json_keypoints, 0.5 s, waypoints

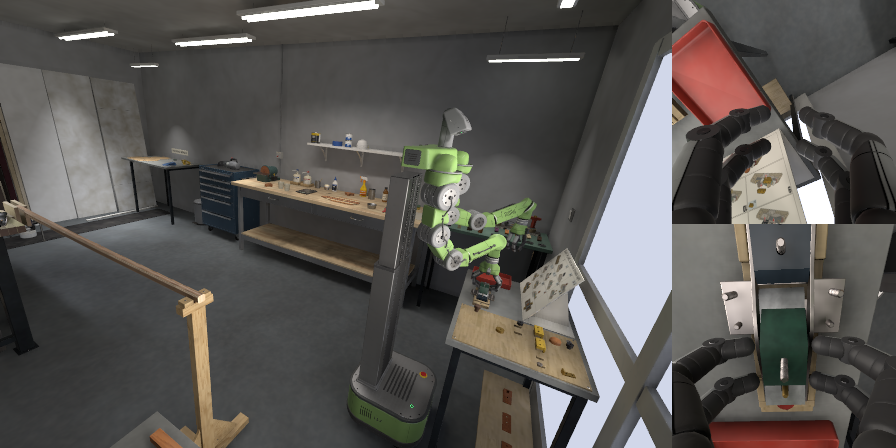R 337 150 31, 1 0 -100, -100 1 -1, 47, tips 19 -31 131, 18 31 131, -18 31 131, -18 -31 130. L 441 476 176, 0 0 -100, 54 84 0, 26, tips 18 21 146, 18 -21 147, -18 -21 147, -18 21 147. Base. Camera 278 -1432 766, -44 84 -32, 87 49 8
{"right": {"points": [336.0, 150.0, 151.1, 370.2, 149.6, 31.4, 303.5, 150.1, 30.9], "thumb": [18.6, -31.4, 130.5], "index": [18.4, 31.2, 130.8], "middle": [-18.4, 30.8, 130.7], "ring": [-18.4, -30.9, 130.4]}, "left": {"points": [441.5, 476.2, 295.6, 453.5, 494.9, 175.5, 428.6, 456.6, 175.7], "thumb": [18.4, 21.0, 146.3], "index": [18.4, -20.6, 146.6], "middle": [-18.4, -20.6, 146.7], "ring": [-18.4, 20.6, 146.7]}, "base": [0.0, 0.0, 0.000]}

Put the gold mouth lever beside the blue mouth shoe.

{"right": {"points": [361.1, 114.8, 195.4, 395.3, 111.0, 75.6, 328.9, 118.6, 75.1], "thumb": [18.7, -31.4, 130.5], "index": [18.4, 31.2, 131.2], "middle": [-18.4, 30.7, 130.8], "ring": [-18.4, -31.4, 130.6]}, "left": {"points": [441.5, 476.1, 295.6, 453.4, 494.8, 175.5, 428.6, 456.7, 175.7], "thumb": [18.4, 21.1, 146.3], "index": [18.4, -21.0, 146.8], "middle": [-18.4, -21.0, 146.8], "ring": [-18.4, 20.9, 146.8]}, "base": [-0.1, 0.0, 0.000]}
